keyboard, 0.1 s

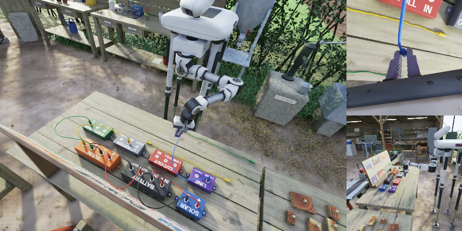R 92 719 565, -23 97 -5, -97 -24 -6, 12. Base. Camera 854, 7 71 71, 100 -9 0

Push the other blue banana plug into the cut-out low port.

> d4 f4 s18 k5 e3 l1 x11
